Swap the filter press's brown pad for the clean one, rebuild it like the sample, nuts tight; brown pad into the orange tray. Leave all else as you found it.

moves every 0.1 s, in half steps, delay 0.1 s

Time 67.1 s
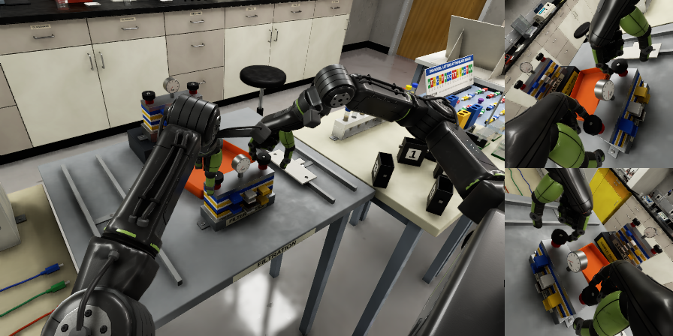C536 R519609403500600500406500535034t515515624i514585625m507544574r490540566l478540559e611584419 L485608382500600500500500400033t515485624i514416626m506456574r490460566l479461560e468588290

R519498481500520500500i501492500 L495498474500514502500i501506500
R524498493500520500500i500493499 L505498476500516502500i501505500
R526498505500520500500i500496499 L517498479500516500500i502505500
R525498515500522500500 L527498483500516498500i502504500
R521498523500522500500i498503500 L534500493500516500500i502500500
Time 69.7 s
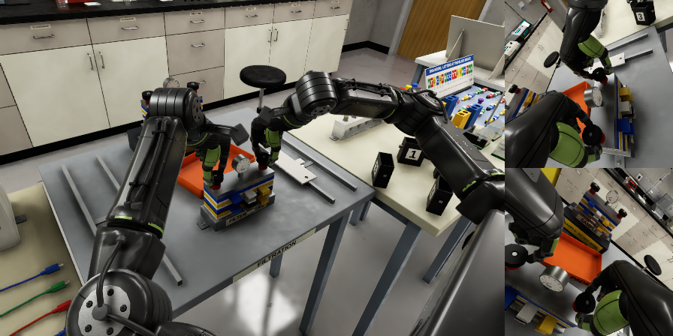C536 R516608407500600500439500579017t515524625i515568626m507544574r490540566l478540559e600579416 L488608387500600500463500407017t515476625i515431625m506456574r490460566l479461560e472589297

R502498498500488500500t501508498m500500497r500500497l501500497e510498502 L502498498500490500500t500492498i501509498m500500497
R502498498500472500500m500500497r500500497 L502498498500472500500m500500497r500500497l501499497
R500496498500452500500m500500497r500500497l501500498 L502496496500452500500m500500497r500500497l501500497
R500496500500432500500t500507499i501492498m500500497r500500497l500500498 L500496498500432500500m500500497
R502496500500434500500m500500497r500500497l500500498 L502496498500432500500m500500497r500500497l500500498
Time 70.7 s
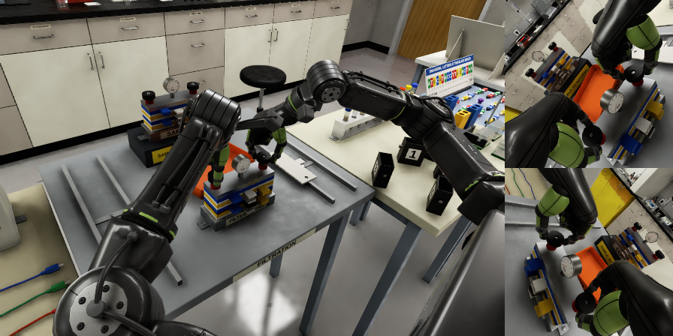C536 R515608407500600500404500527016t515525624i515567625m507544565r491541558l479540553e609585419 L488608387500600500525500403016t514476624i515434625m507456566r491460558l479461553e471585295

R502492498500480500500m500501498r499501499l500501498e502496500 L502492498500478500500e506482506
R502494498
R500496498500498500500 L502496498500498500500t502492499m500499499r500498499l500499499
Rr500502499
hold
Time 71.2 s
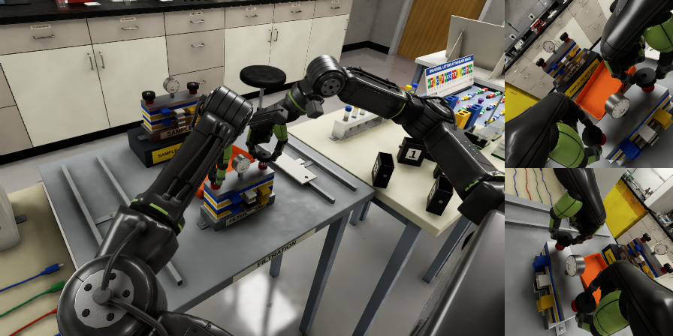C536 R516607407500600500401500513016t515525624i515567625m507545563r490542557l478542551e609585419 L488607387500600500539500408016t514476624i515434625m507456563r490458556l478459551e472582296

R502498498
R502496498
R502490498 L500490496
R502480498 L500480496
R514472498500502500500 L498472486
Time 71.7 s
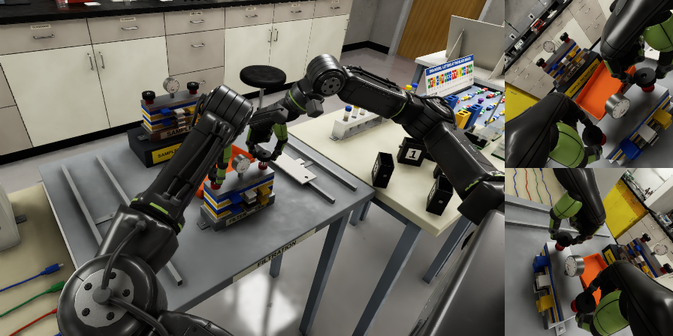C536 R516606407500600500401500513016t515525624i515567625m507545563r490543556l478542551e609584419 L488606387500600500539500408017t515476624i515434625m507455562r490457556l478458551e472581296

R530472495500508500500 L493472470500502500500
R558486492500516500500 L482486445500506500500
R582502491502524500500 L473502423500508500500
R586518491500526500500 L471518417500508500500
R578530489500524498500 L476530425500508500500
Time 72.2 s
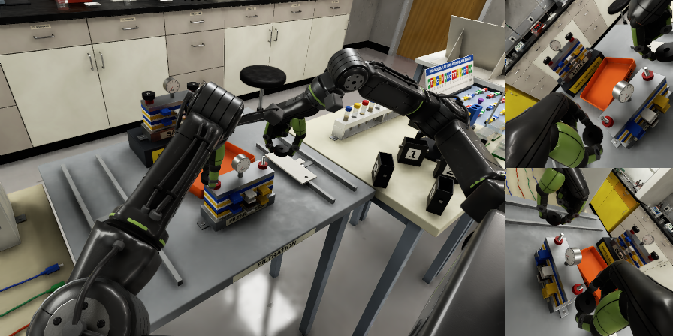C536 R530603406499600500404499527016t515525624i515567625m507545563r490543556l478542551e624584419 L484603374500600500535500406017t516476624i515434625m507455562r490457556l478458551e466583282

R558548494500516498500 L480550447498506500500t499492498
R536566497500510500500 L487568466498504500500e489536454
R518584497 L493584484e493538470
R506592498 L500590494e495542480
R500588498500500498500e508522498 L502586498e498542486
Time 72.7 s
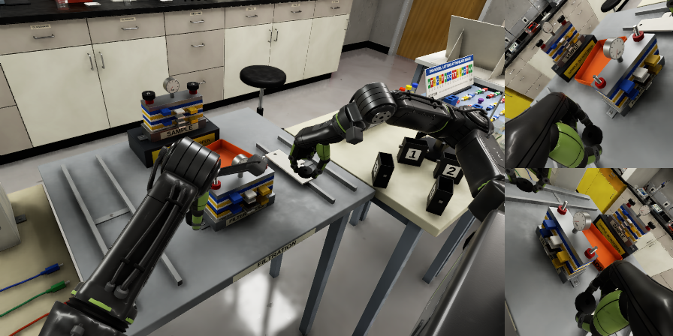C536 R541618405500600500408499538016t515525624i515567625m507545563r490543556l478542551e634590418 L480618364500600500531500405017t514476624i515434625m507455562r490457556l478458551e464591271

R500572498e508522500 L502572498e500536490
R502550498e508520500 L502550498e500528492
R502532498 L502532498e500516494
R502516498 L502516498
R500506498 L500508498
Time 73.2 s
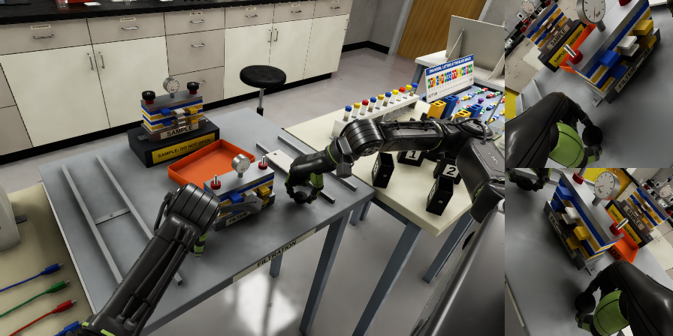C536 R541636405500600500408500538016t515525624i515567625m507545563r490543556l478542551e637596418 L480636363500600499531500405017t514476624i515434625m507455562r490457556l478458551e463600269

R500502498 Lt502492499
hold
hold
hold
hold
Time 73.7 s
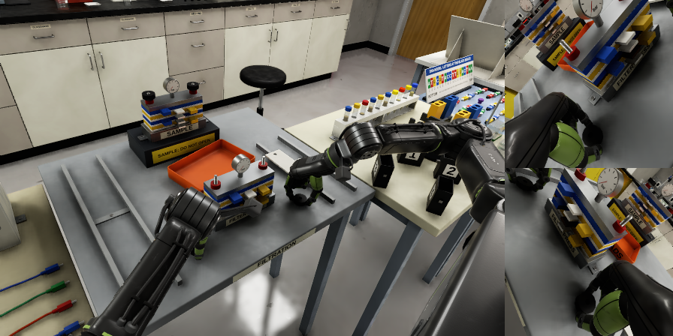C536 R541638405500600500408500538016t515525624i515567625m507545563r490543556l478542551e637596418 L480637363500600499531500405017t515476624i515434625m507455562r490457556l478458551e463600269

hold
L500498498
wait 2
Rt500504499i501496499 L500498498t500496499i500504499
Rt500501500i500499500 Lt500499500i500501500
Rt500498500i500502500 Lt500502500i500498500
Rt500496500i500504500 Lt500504500i500496500
Rt500491500i500510500m500499502r500499502l500499501 Lt500509500i500490500m500501502r500501502l500501501
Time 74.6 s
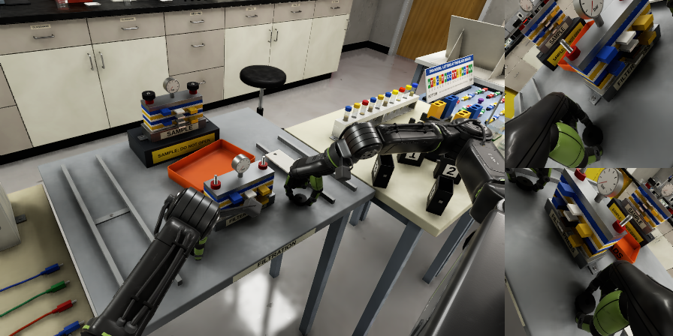C536 R541638405500600500408500538018t515523624i515569625m507545563r490543556l478542551e637596418 L480637363500600499531500405019t515478624i515432625m507455562r490457556l478458551e463600268

Rt500480500i500521500m500499506r500498504l500499503 Lt500520500i500478500m500501506r500502504l500501504
Rt500483500r500497505l500498506 Lt500517500m500500507r500501503l500501503
Rm500500506r500499506 Lt500511500m500499507r500501506l501501505
Rm499500506l500499502 Lm499500506
Rr500501503l501500502 Lr500500504l500500503
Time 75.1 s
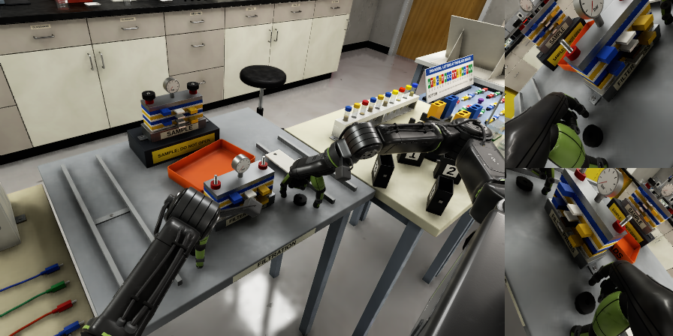C536 R541638405500600500408500538048t515504624i515590625m507544571r490541563l478539556e637596418 L480637363500600499531500405049t515497625i515410625m507456571r490459562l478460556e463600268

Rm500500503r500500502 Lm500501503r500500502l500500502
Rr500500502 Lr500500502l500500502
R500492498m500500501l500500502 L500494498
R500484498r500499501 L500484498
R500476500498502502500r500499501 L500474500502500498500r500501501
R498466502498504502500 L500468502502498496500l501501501
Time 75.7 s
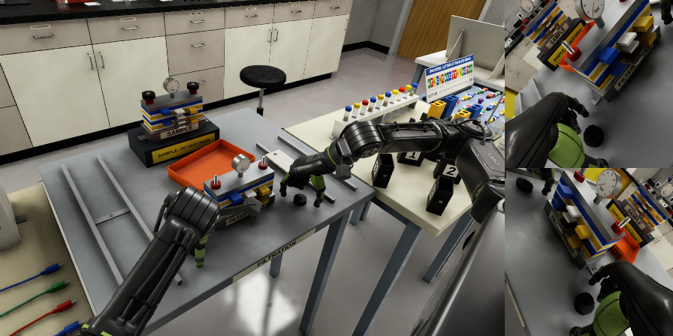C536 R541636405500600500408500538048t515503624i515590625m506544574r490540566l478539559e637595418 L480635363500600500531500405049t515497625i515410625m507457574r490459565l478460559e463599269

R494466504494508504500 L500468506504496494500
R486476508488514510500 L498474514508490488500
R480484515482520515500 L495484520509486482500
R479488519480524515500 L495488522511484478500
R479490519480524515500 L495490522513484478500
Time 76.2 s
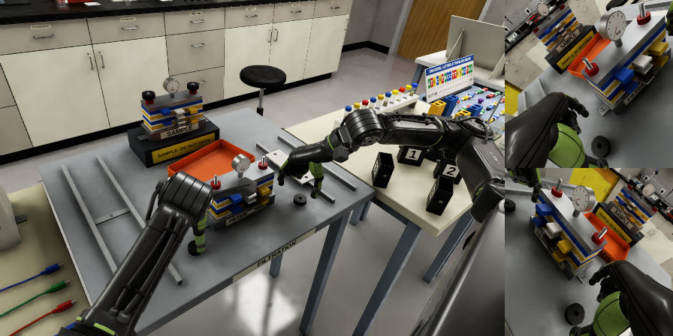C536 R537629407491599490413498550048t515503624i515590625m506544574r490540566l478539559e636595418 L479629367511599506539501408049t515497625i515410625m507457574r490460566l479461560e463599270

R477490517481524517500 L497490524513484478500
R477490517481526517500 L495492522511484478500
R479492517480524515500 L495492522511484478500
R479492517480524515500 L497492522511484478500
R478492513482522515500 L499492522511484480500
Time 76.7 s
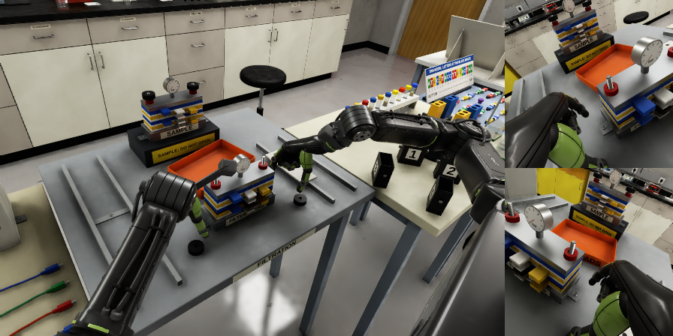C536 R531627412475594476426497568048t515503624i515590625m506544574r490540566l478539559e636597418 L479627374529594519551501414049t515497625i515410625m507457574r490460566l479461560e464602271

R476494507484520513500 L503494522511486482500
R476496501488516510500 L509496522508490488500
R476498491492510506500 L517498521504494492500e503500518
R473502483 L523500521e503498520
R473504479e472498507 L527502519e505502524
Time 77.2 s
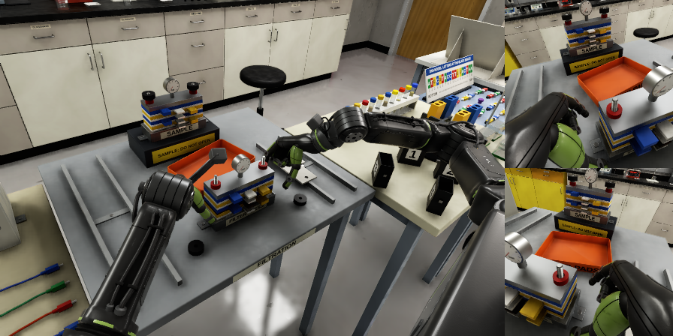C536 R523626412461587469439501579048t515503624i515590625m506544574r490540566l478539559e631599419 L481626382540587530561499421049t515497625i515410625m507457574r490460566l479461560e465605275

R475502479 L527502517502500500500e505504522
R479500481 L522502513e505502520
R486500486 L516502507e502498512
R492500490 L510500504e502500510
hold
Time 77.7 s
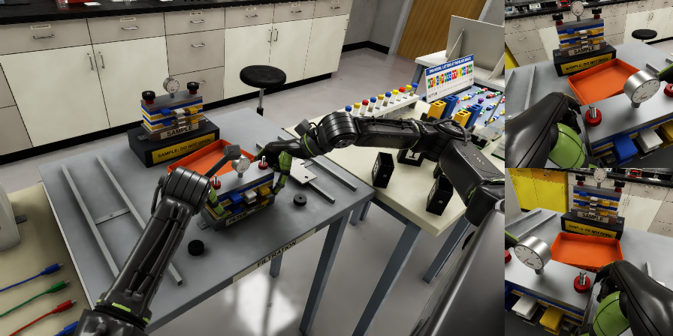C536 R517627408461587469439500579048t515503624i515590625m506544574r490540566l478539559e626599420 L486627386540587530561500421049t515497625i515410625m507457574r490460566l479461560e465605279

hold
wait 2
R500498498500500502500t500506500i500494500 L500498498t500497500i500505500
Rt500513500i500487500 Lt500489500i500513500
Rt500504500i500496500
Rt500506500i500495500m500500499r500500499 L500498498t500490500i500505500
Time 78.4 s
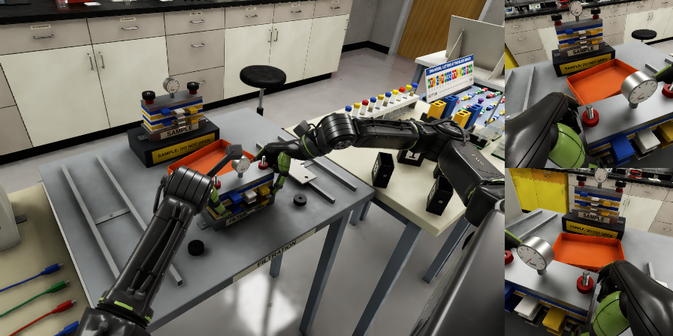C536 R517628408460586469439500579037t515511624i515582625m506544574r490540566l478539559e625599420 L487627386540587530561500421039t515491625i515418625m507457574r490460566l479461560e466605280

Rt501509500i501493500m500500497r500500497l501500498 Lt500502500
Rt501514499i501487499 Lt501498500i501505500r500500499l500500499
Rm500500497r500500497l501500497 Lt500493499i501511499m500500497r500500497l500500498
Rt501515498i501488498m500500497r500500497 Lt501488499i502514499l501500497
Rm500500497r500500497l500500498 Li501512498m500500497r500500497
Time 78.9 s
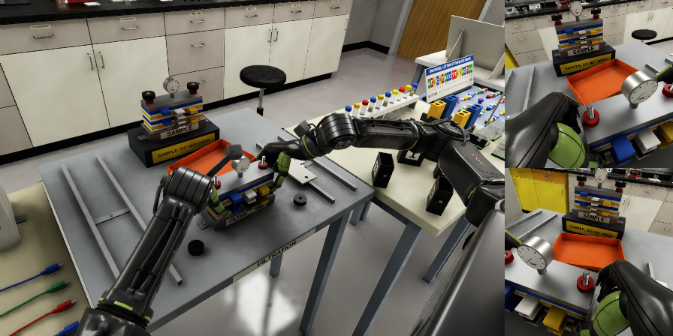C536 R517628408460586469439500579033t515513624i515579625m506544570r490540562l479539556e625599420 L487627386540587530561500421034t515488625i515422625m507456571r490460563l479461557e466605280

Rm500500497r500500497l500500498 Lt500486499i501514498m500500497r500500497l501499497
Ri501488499m500500497r500500497l500501498 Lm500500497r500500497
Lm500500497r500500497l500500498
R500496498m500500497r500501498l500501498 L500496498m500500497r500500497l500500498
R500494498 L500494498
R502488498m500500497r500501498l500501498 L500488500m500500497r500499497l500499498
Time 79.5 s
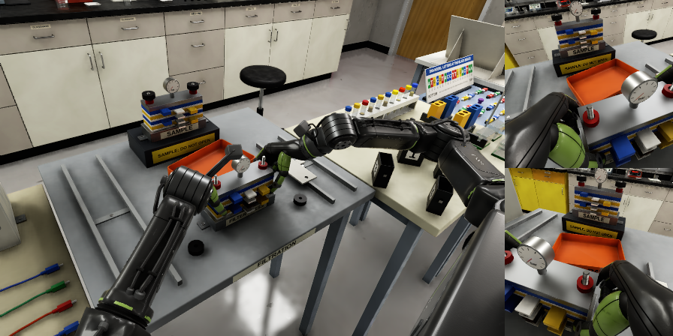C536 R517627408460587469439500579033t515513624i515579625m506544565r490540558l479541553e625599420 L487627386540587530561500421034t515488625i515422625m507456567r490460559l479461554e466605280

R502472496 L500472500
R502454496i501487498m500501498r499501499 L500454498
R502440496500500502500 L500440496t502486498m500499498r499499499l500499499
R502432498 L500432496
R502432498r500502499 L498432498
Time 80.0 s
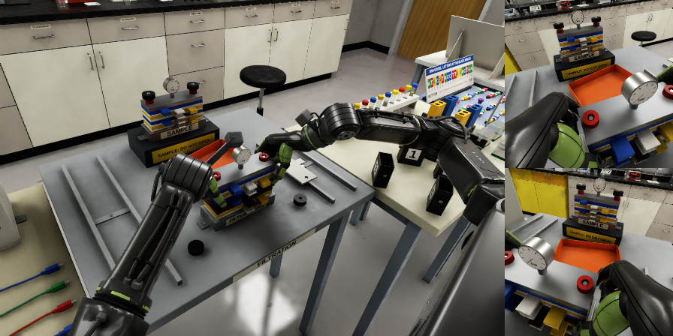C536 R517620408460586469439500579033t515513624i515579625m506545563r490541557l478541551e625596420 L487620387540587530561500421034t514488625i515422625m507456564r490459557l479459552e466601281

R502434498 L500434498m500499499r500498499l500499499
R500436498 L500436496
R498436496e490486502 L496436494e502464508
R490446488e476470499 L488446488e502468500
R479458479 L477458479
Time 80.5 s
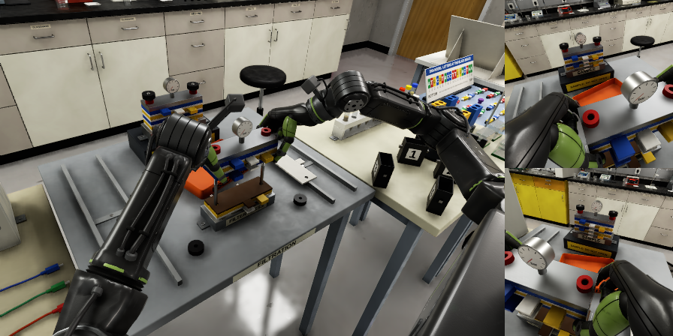C536 R516601407459586469439499579033t515513624i515579625m506545562r490543556l478542551e620588420 L486601386540587530561500421035t515488624i515422625m507455563r490457556l478458551e466591283

R463474465 L461476465
R449486456 L449486456
R442498448 L440498448
R438502444 L436502444
R438502444 L436502444
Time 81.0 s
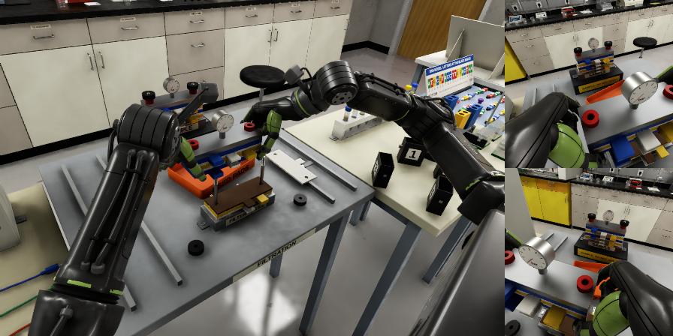C536 R505598398460586469439500579033t515513624i515579625m506545562r490543556l478542551e607585419 L475597377540586530561500421035t515488624i515422625m507455563r490457556l478458551e464592275

R440502446e427486478 L438504446
R440502446e433484476 L438502446
R440502446 L438502446
R440504446 L438502446e499504458
R440504448 L438502448e499500464
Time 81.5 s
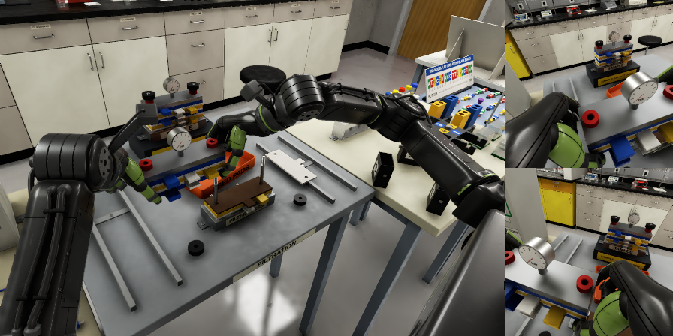C536 R488599384460586470439500579033t515514624i515579625m506545562r490543556l478542551e587582413 L457599362540586531561500421035t515488624i515422625m507455563r490457556l478458551e463595262

R442506450 L442506450
R448510454 L448510454
R461520463 L459520463
R473534473 L471532473
R483548483 L483546483
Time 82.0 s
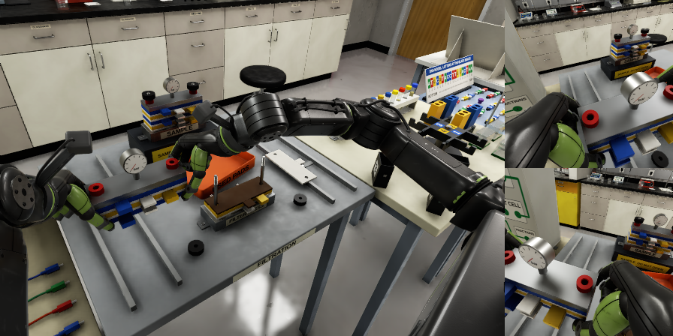C536 R471605370460587470439500579033t515514624i515579625m506545562r490543556l478542551e570583403 L441604349540586531561500421035t514488624i515422625m507455563r490457556l478458551e464598252

R492556490e490526496 L490554490
R498560492 L494558494500498500500
R498558492 L496560492
R498558492 L496558492
R498556492 L496554492
